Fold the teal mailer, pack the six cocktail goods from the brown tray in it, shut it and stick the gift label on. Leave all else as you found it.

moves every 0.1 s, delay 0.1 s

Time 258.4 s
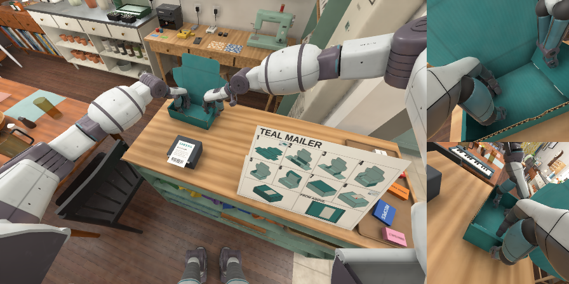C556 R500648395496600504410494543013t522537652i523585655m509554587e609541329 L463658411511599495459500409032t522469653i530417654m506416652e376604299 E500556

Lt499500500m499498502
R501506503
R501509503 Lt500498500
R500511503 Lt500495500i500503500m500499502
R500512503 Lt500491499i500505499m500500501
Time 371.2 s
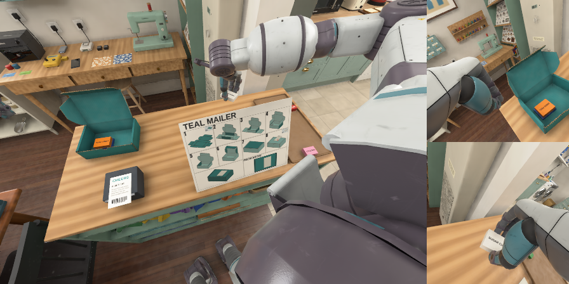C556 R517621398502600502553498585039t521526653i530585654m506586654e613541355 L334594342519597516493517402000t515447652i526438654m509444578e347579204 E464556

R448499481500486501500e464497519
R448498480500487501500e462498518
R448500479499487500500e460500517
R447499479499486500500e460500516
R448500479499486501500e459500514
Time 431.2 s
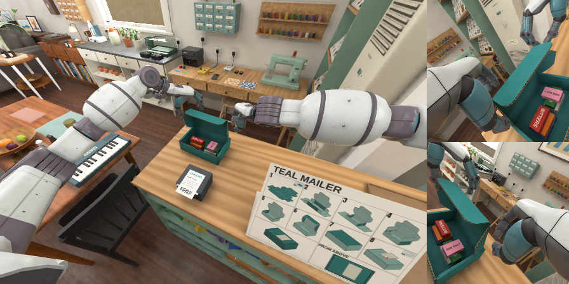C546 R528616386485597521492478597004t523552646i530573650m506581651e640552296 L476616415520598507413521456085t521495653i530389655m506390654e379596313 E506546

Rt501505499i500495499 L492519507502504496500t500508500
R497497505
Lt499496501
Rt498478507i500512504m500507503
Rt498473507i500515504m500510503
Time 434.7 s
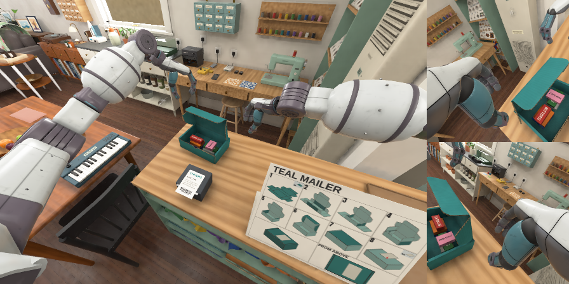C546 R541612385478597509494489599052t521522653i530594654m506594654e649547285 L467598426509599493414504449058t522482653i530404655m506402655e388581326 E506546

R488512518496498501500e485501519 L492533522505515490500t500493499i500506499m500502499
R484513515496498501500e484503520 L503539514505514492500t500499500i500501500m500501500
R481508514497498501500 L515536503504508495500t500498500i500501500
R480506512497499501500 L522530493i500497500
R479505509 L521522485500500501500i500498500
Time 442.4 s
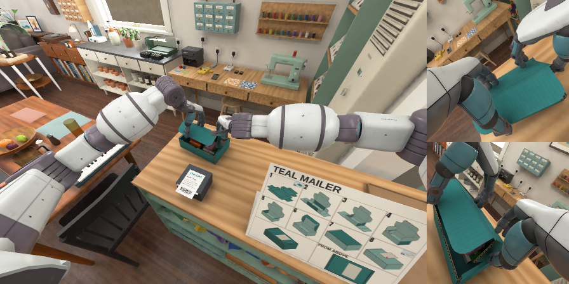C546 R511634388487597518489480597051t521521653i530592654m506594654e625561308 L480630395495600492446490416097t521503654i530386654m506385655e381600311 E506546

R514483494i500501500 L498505497511500493500t500499500i500502500m500501500
R518480491i500502500 L498505497511500493500t500494501i500504501m500504500
R521478486e521483485 L499505497510500494500
R523478483t500502500i500499500m500498500e522482482 L499504497510500494500e485506480
R523480480t500505500i500496500m500495500e523485479 L499505498511500493500t500498500i500504500
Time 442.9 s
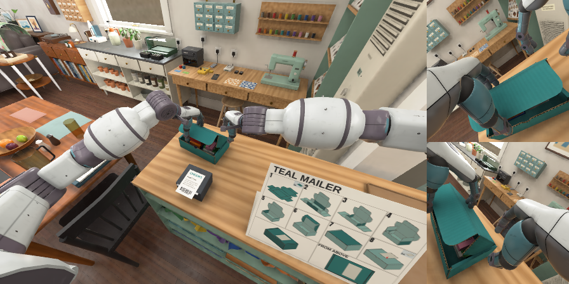C546 R520624383487597519489480597052t521521653i530593654m506594654e633555302 L479631395506599510446512417093t521501654i529389655m506387655e373605300 E506546

R522480479t500505500m500495500 L498504498511501493500
R521480479t500505500i500496500m500495500 L498505497511501493500t500499500i500502500
R519477480t500501500i500500501m500499500 L498505498511500493500t500498500i500502500m500501500
R515476482t501509498i500495499m500497499 L499504498511500493500
R511478485t500501500i500499500m500499500e512484485 L499504498512500493500m500501500
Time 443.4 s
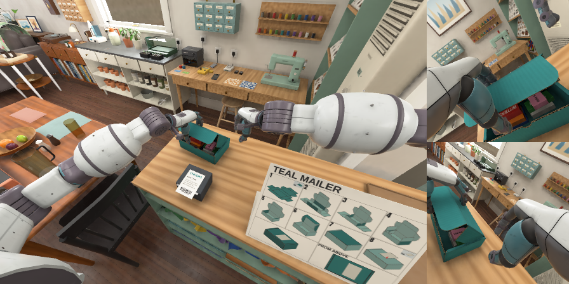C546 R531613372487597519489480597041t522527653i530589655m506588654e645549290 L479633395519594530449535422089t521499654i530390655m506388655e366609289 E506546

R508481489t500504499i500496499 L498504497512500493500t500499500i500503500m500502500
R497505504500500500500t500510498i500492499m500496499 L500499501497500502500t500498500i500504500
Rt501521495i500485497m500492498 Lt500497500i500504500m500502500
Rt502521495i500486497m500492498 Lt500495500i500505500m500502500
Lt500495500i500506500m500503500
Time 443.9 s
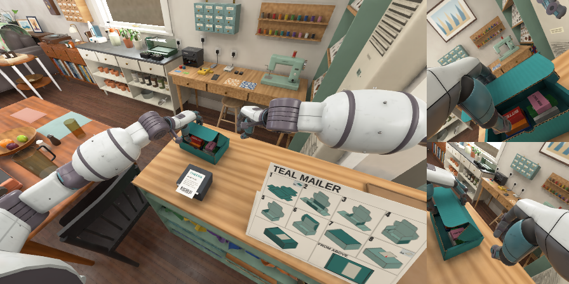C546 R532611371487597519489480597014t522544650i530576652m506582653e647547287 L479633395521592533450540423084t521496654i529393655m506390655e365610286 E506546

R500499498i500497499 L499500498t500494500i500507500m500504500
Rt498479505i500514503m500506502 Lt500493500i500508500m500505500
Rt498476505i500516503m500508502 Lt500492499i500509499m500505499
Rt498479505i500513503 Lt500492499i500510499m500505499
Ri500505501 Lt500491499i500513499m500507499
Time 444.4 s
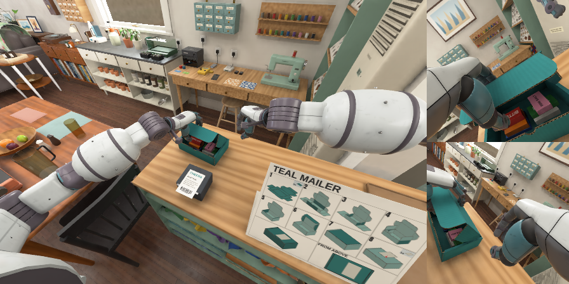C546 R532611370487597519489480597030t522534652i530584654m506585654e647547287 L479633395521592533450540423071t522487654i530397655m506396654e365611286 E506546

R502495498 L499502499502500498500t500489499i500516499m500509499
R504489493 L497503497506500496500t500489499i500517498m500510499
R505485490 L497504495508500495500t500489499i500518498m500510499
R505486490 L497505495507500495500t501490499
R503492495499500499500 L499504497504500497500i500515498m500507499
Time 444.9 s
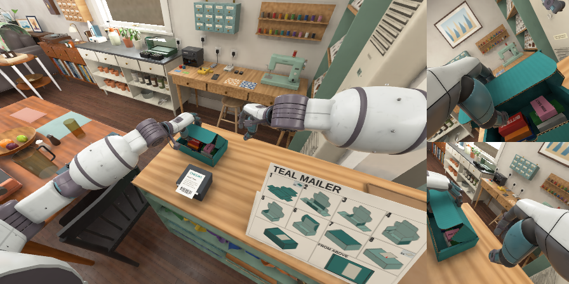C546 R533606368487597519489479597038t521528654i530587655m506587654e649545285 L479633394527586542453550428055t522478652i530403654m506403654e364614280 E506546

R502498499 Lt500492499i500514498m500506499
Lt500488499i500520497m500512499
R500500501 L500503501499500501500t500487499i500520497
Li500520497
L499505499t500489498i499521496m500511497
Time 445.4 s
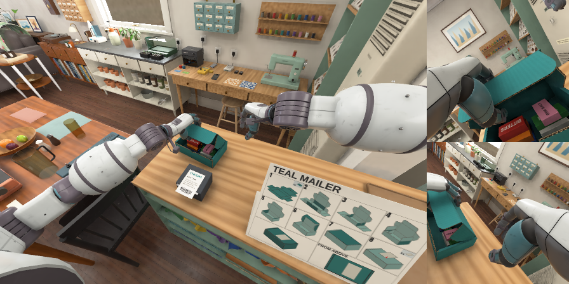C546 R534605367488598518489480597038t521528654i530587655m506587654e649544283 L478632394530584546454555430045t522472652i530406654m506406655e364616277 E506546

Li499522496m500512497
L499508499499500500500t500490498i500522495
L498510498501500499500
L497512496502500498500t500491499i500523495m501512497
L498512496503500498500
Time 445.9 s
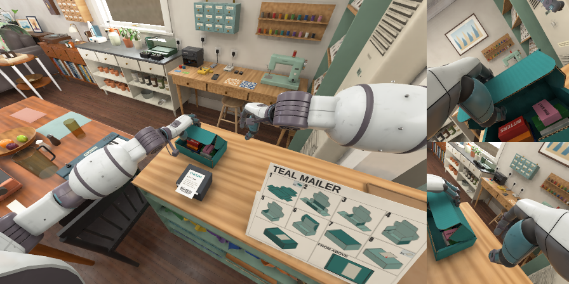C546 R534605367488598518489481597038t521528654i530587655m506587654e649544284 L478633394532581550456559432040t522467650i530407654m505407654e364618274 E506546

L498513497502500498500t500490499i499524495m501512497
L499513497502500499500
L499513497502500499500t500489498i500525494m500513496
L499512498501500500500
L500500501499500501500t500488498i500526493m500514496
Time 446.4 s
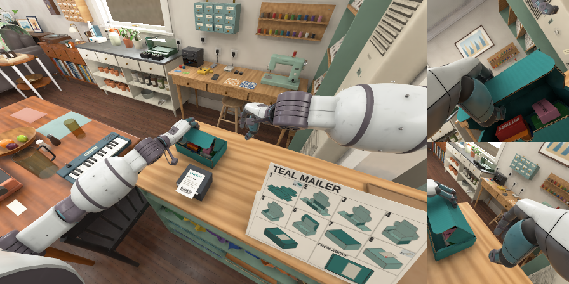C546 R534605367488598518489480597038t521528654i530587655m506587654e649544284 L477635392537573558461569439038t522465650i530408654m506407654e366626265 E506546

R500500501
Lt500489498i499526493
hold
hold
hold
L499504499491499505500t501494500i500519496m501509498
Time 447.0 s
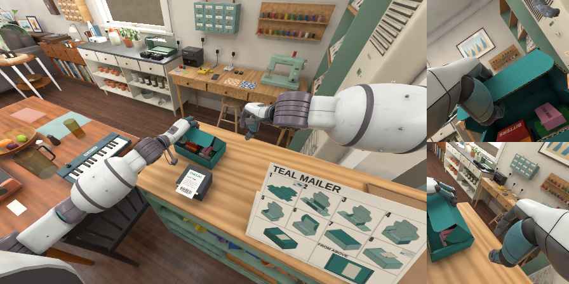C546 R534605367488598518489480597038t521528654i530587655m506587654e649544284 L477633393538572559461570440029t522461649i530412653m506411653e367626264 E506546

L498502496486497507500t500498500i500507499m500503499
L497503495485498509500t500500499i500501500m500501500
L497505495485499509500t500499499
L497504496485499509500i500505499m500505499
L497504496484499509500t501499500i500505499m500504498
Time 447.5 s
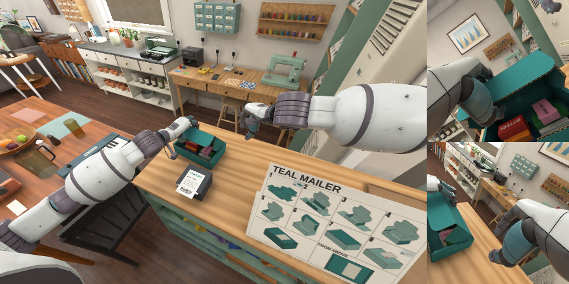C546 R534605367488598518489480597038t521528654i530587655m506587654e650544284 L476633390530583548457556430039t521464649i530404655m506404654e363618271 E506546

L497504496484500509500t501500500i500505499m500505498
L497503496484500509500t501503501i499506499m500506498
L496503496484499509500t501513503i499504500m500504499
L496502496483499509500t501515503
L497501496483499509500t501518502i500504500m500504499
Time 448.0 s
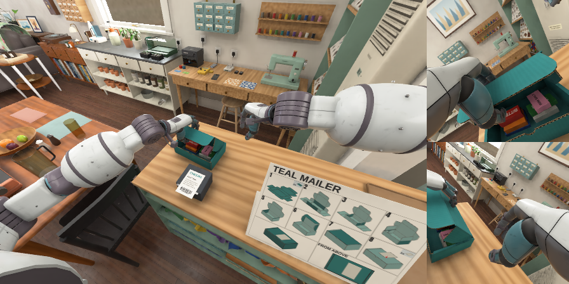C546 R534605367488598518489480597038t521528654i530587655m506587654e649544284 L474632388518594529450534420059t521474651i530395654m506395654e361609282 E506546

L497500497483499510500t501512501i500506500
L497498497483499510500t501511501i500503500m500503500
L498496497483499510500t501506501m500504500
L499496499482499511500t501506500i499501501m500501500
L501495501481500512500t501505500i499498501m500498500
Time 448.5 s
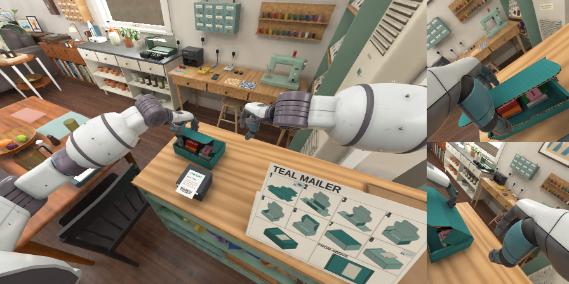C546 R534605367488598518489480597038t521528654i530587655m506587654e649544284 L473630385504600505448507415091t522501653i530389654m506389654e365603294 E506546

L502493504480500512500t500507500i499494501m500495500
L503493505481499511500t500503501i499496501m500497501
L504494507482499510500t499503500i500494500m500494500e530485536
L505496508484500509500t500493502i500501501m500503501
L507502510490500507500t500490502i501503500
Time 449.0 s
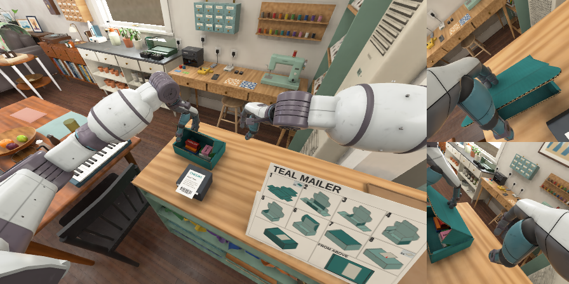C546 R534605367488598518489480597038t521528654i530587655m506587654e649544284 L473626385486596476450472418108t522509653i529382655m506381654e379597312 E506546

L508509511t500489502m500506500
L505510508498500501500i500503500
hold
hold
hold
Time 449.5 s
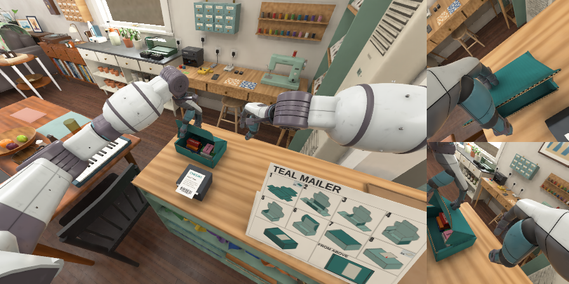C546 R534605367488598518489480597038t521528654i530587655m506587654e649544284 L475627389480593468451462421095t522501654i530385656m506386654e386595318 E506546

L497496497502498499500
L493491494505497497500t499499500i500499499m500499500
L493488494510497495500t500505499i500494499m500494500
L495488495514499492500t500508499i500491499m500492500
L497488495516500491500t500508499m500492500
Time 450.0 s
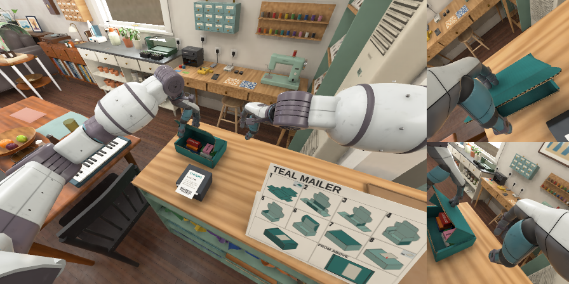C546 R534605366488598518489480597038t521528654i530587655m506587654e649544283 L473624387485596475453471417097t521500654i530384655m506383654e380595314 E506546

L499489497516500491500t500501499i500499500m500498500
L505490504516500491500t500498500i500502500
L511489510516500491500i500503500m500503500
L512482515515500491500
L512475518513500492500
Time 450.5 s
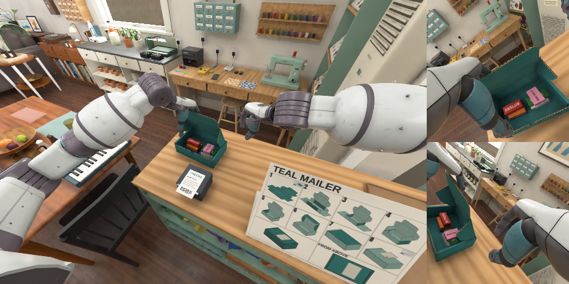C546 R534605367488598518489480597038t521528654i530587655m506587654e650544283 L476617390502600503451504413106t522505653i529379655m506378654e371599304 E506546

L513473523509500495500
L515476527505500497500
L517480532501500499500
L520484535498500501500e529488532
L521489537495500503500
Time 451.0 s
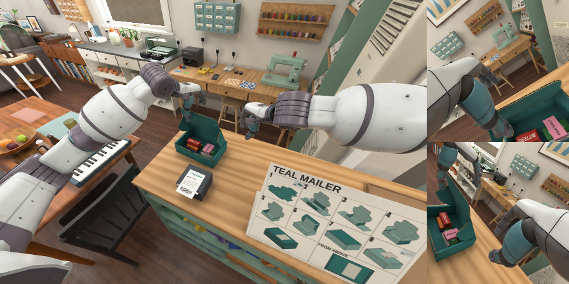C546 R534605367488598518489480597038t521528654i530587655m506587654e650544284 L484604403510598517451519415105t522505653i529380654m506379654e378599310 E506546

L521493537493500504500
L518499533492500505500
L514501526492500505500
L508502515495500503500
hold
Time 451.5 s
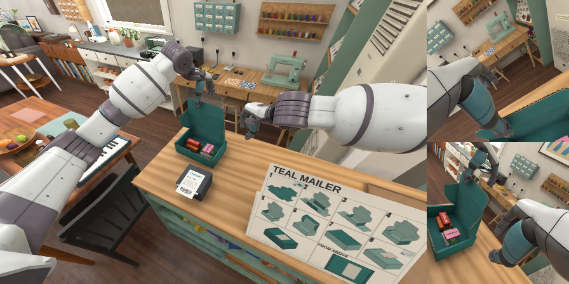C546 R534605367488598518489481597038t521528654i530587655m506587654e649544283 L493602420502600503450504413105t522505653i529379654m506379654e397590327 E506546

hold
hold
Lt499500500
hold
hold
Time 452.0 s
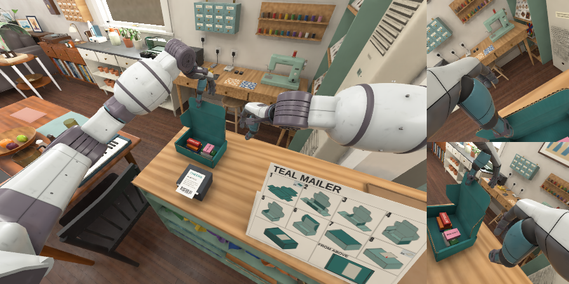C546 R534605367488598518489480597038t521528654i530587655m506587654e650544284 L494602421502600502450503413106t522505653i529379654m506379654e399590328 E506546

L500501501
Lt500499500
L500501500
hold
hold
L498498485
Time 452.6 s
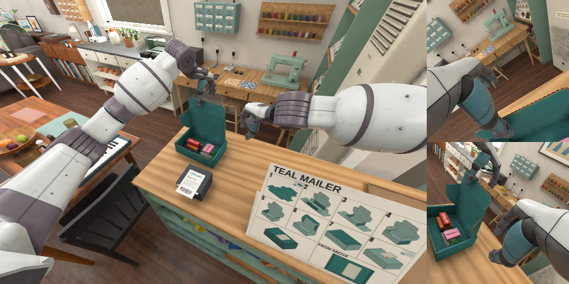C546 R534605367488598518489480597038t521528654i530587655m506587654e650544283 L494602421502600502450503413106t521505653i529379654m506379654e399590328 E506546

L496496470
L495494462
L495494462500500501500
L495494463
L495496464
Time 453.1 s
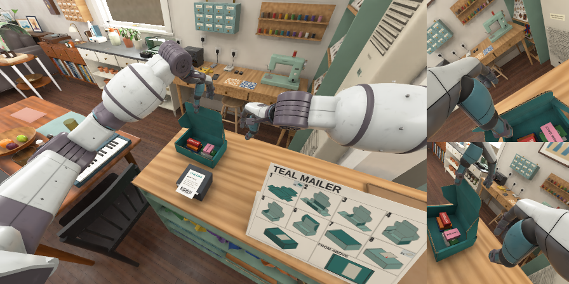C546 R534605367488598518489480597038t521528654i530587655m506587654e650544284 L492599405501600503450503413105t521505653i529379654m506379654e392592323 E506546

L493498469
L489499475498500501500e483497490
L487500477497500501500
L487500478497500501500
L488503478
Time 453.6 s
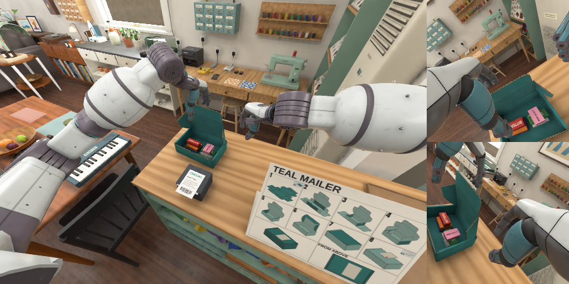C546 R534605367488598518489480597038t521528654i530587655m506587654e650544283 L486598390500600502450501413105t521505653i529379654m506379654e382592317 E506546

L489505479
L489506480
L489507480
L490510481
L491514483
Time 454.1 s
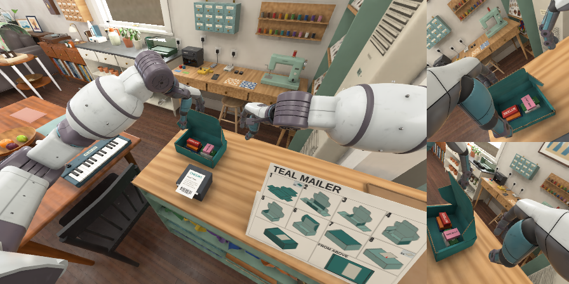C546 R534605367488598518489480597038t521528654i530587655m506587654e650544283 L480601379500600501450501413105t521505653i529379654m506379654e374593310 E506546

L492517487
L495518491
L497519495
L499518499
L501517503m500501501
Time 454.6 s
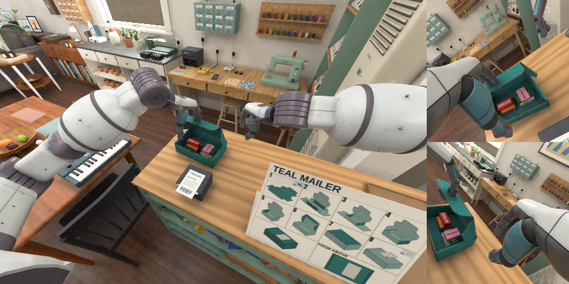C546 R534605367488598518489480597038t521528654i530587655m506587654e650544284 L477609374500600501450501413105t521505653i530379654m506379654e368596303 E506546

L503515505
L503514506
L503513506m500496501
L503513506
L502511505i501498500m500499500
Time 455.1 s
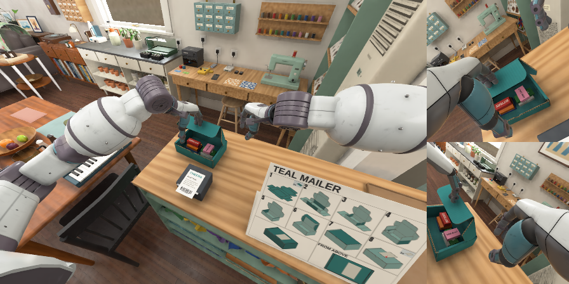C546 R534605367488598518489480597038t521528654i530587655m506587654e650544284 L478615376501600501450501413104t521505653i529381655m506379655e369598302 E506546

L501505503m500500499
L501499502i501497500
L501495502
L501492502
L502488503
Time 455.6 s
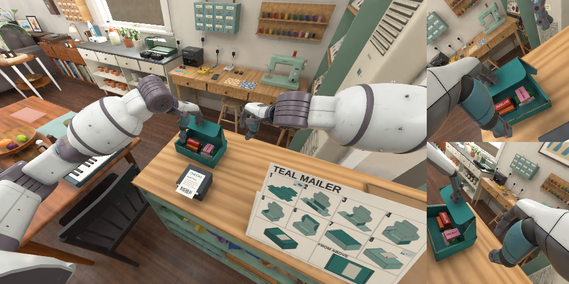C546 R534605367488598518489480597038t521528654i530587655m506587654e650544284 L479615377500600501450501413105t521505653i530380655m506379654e369599302 E506546

L503484505
L504482507499500501500i500498499
L505482509i500499499
L506480510i499501500
L505477513t500498500i499503500m500502500
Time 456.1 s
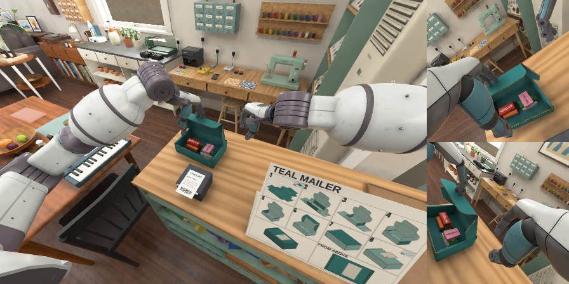C546 R534605367488598518489480597038t521528654i530587655m506587654e650544283 L480606380499600500450500413106t521505653i530378654m506379654e373596307 E506546

L498473516t500494500i500506500m500506500e506485514
L488473519500501499500t500491500i500509500m500509500e499483509
L478479526501506498500t500490500i500510500m500511500
R499501501m500501500 L472489531501511496500t500490500i500511500m500511500
R501503507t500497499i500504500m500504500 L469495534501514495500t500489500i500511500m500511500
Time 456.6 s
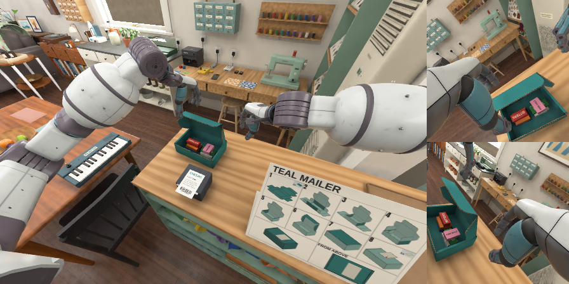C546 R534605367488598518489480597038t521528654i530587655m506587654e649544284 L475594391501600500445501416085t521495653i530389654m506390654e374589313 E506546

R504505514499500501500t500493500i500508500m500508500 L469498535501516494500t500489500i500511500m500511500
R506508519496499502500i500507500 L472503536501517494500t500490500i500506500m500510500
R506510522494498503500m500504500 L474507537502517494500t500497500i500505500m500505500
R503511523494498504500e495499506 L478513537502517494500t500498500i500505500m500503500
R500511523494499504500e493499509 L481520536502516494500t500498500
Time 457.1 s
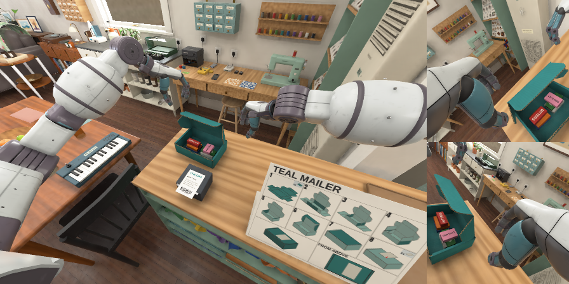C546 R536609375485598512488486598052t521522654i530594655m506594654e649545285 L461595410511599500423509437059t521482653i530402654m506404654e372588312 E506546

R496511523494499504500e491501512 L488526534502516494500t500501500i500500501m499500500
R494513522494499504500e489503514 L494532531502516495500t501493500i500504500m500503500
R492512519495498504500e489503514 L502533525501514496500t500499500i500501500m500501500
R491510516496499504500 L506530520501510498500t500496500i500503500m500501500
R491509512497499502500 L507526513501506499500t500501500i500499500m500499500
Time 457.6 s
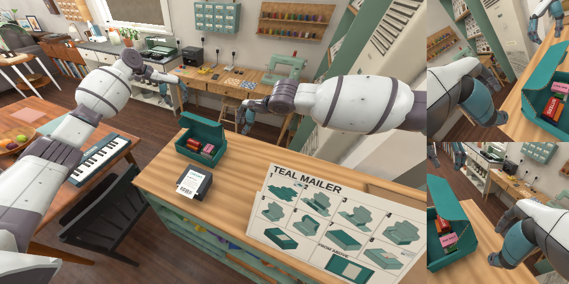C546 R533615385477597501486496599052t521522654i530594655m506594654e644545291 L459610425521598497410518461052t522479653i530406655m506406654e384591318 E506546

R491506508 L506519508
R494502504 L503511504
hold
hold
hold
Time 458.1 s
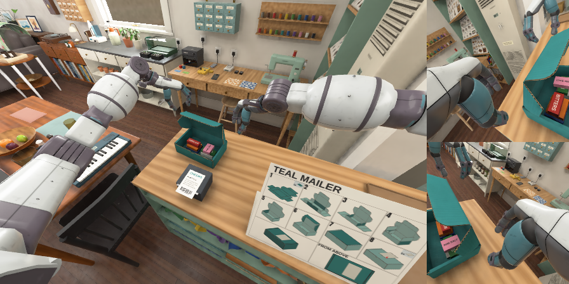C546 R530617389476597499485498599052t521522654i530594655m506594654e640547296 L461617429521598497409519464053t522479653i530405655m506405654e391593322 E506546

hold
hold
R489503501500500501500m500501500 L505502491
R479505501499500501500 L511504481501500500500
R474507500e483503517 L514507476
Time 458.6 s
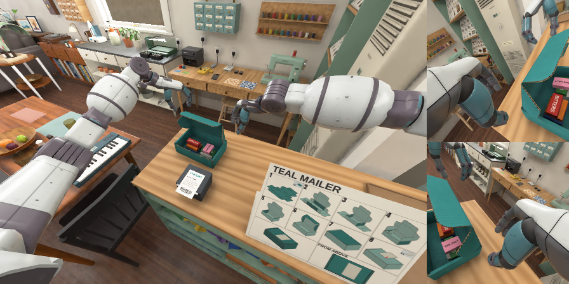C546 R527618389475597499485498599053t521522654i530594655m506595654e639547296 L462618426521598497409519464053t522479653i530405655m506405654e389594321 E506546

R475506500499500500500 L512505477501500499500
R480504496 L507504481
R486504493 L502504484
R486502495 L504503485
R484502498 L508502485
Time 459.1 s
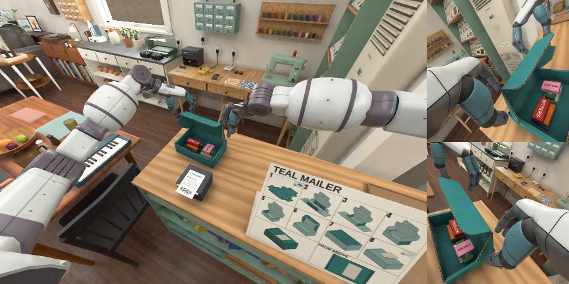C546 R517620387475597497485499599053t521521654i530594655m506595654e633549303 L466620416522598499409520464053t522479653i530405655m506405654e384600313 E506546

R484502502 L511502488
R485501505 L512501491
R488501507e489498509 L513501493t500499500
R490501506 L511502494
R493503501501500500500t501501499 L505504493502500499500
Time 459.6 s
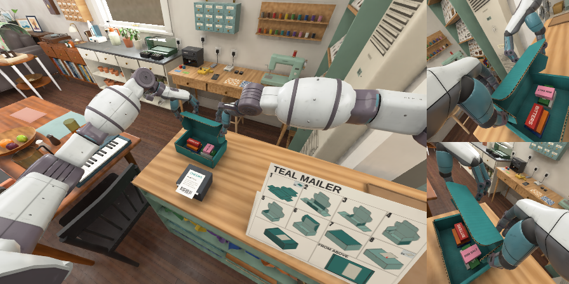C546 R509621389475597497485499599054t521520654i530594655m506595654e627550307 L472621410522598498409520464054t521480653i530405655m506405654e383602311 E506546

R495506496502500499500 L499506492504499498500
R496508493503500499500 L495508491505499497500t501498500e487507484
R496507493503500499500 L495507492505500497500
R497508493503500498500 L495509493505500497500
R498509493503500498500 L496510493505500497500
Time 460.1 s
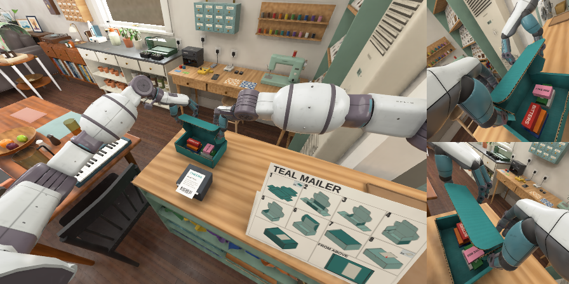C546 R507624387477597501485496599054t521521653i530594655m506595654e626552309 L471624407525597506410526466054t521479653i530405655m506405654e378605305 E506546

R498510494503500499500 L496510493505500497500
R497509494503500499500 L496509493505500497500
R497509494502500498500t501501501 L496510493505500497500t502499500
R498509495502500498500 L496510494505500497500
R498510496503500498500t501502501 L496511495505500497500
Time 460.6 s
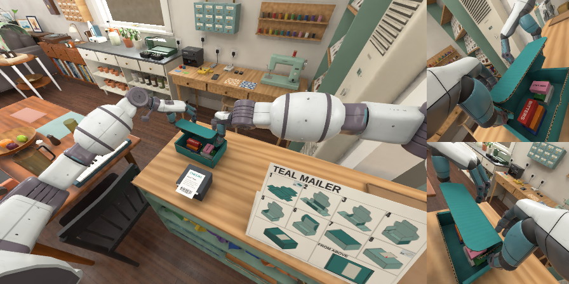C546 R506629384480598506485491598055t522520653i530595655m506595654e626556308 L469629403531594515411534468053t521479653i530405655m506405654e374610297 E506546

R499510496503500498500e498505501 L496511496505500497500
R499510497502500498500e498504501 L497510496505500497500
R499510497502500499500e498505501 L497510497505500497500
R499510497503500499500t500502499 L497511497505500497500t500499499
R499510497502500498500 L498511497505500498500
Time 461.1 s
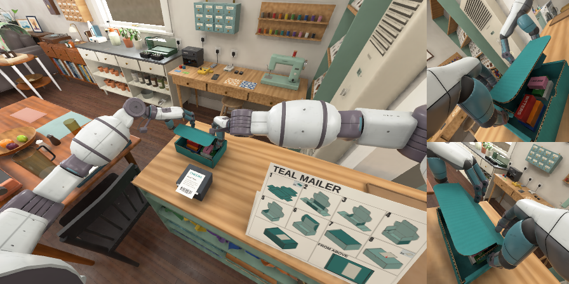C546 R505633383482598511484486598055t522521654i530596655m506595654e625559308 L467634401536590523413541472053t522479653i530405655m506405654e371615289 E506546

R500506499501500498500 L499506499
R500503500 L500502500501500499500
hold
Ri500498500 Lt499498500
Lt499498501
